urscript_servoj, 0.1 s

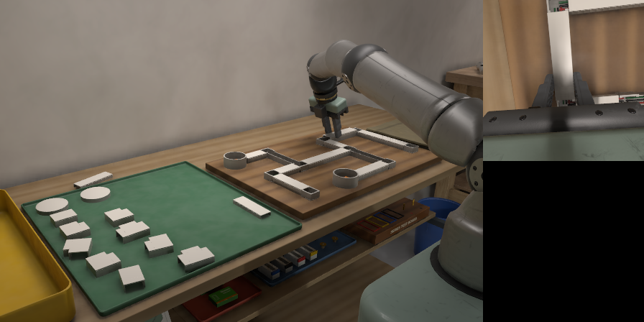R joints 17 74 -34 36 15 64 60, 688 -410 53, 0 -36 -93, -100 1 -1, 29. Torso joints 513. Camera -166 642 477, 72 -58 -37, -63 -78 1
servoj([0.3030, 1.2917, -0.5956, 0.6244, 0.2668, 1.1177, 1.0441])
rq_move(188)
set_torso([0.513])

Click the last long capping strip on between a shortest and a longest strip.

servoj([0.3071, 1.3184, -0.5913, 0.6143, 0.2683, 1.1018, 1.0510])
rq_move(209)
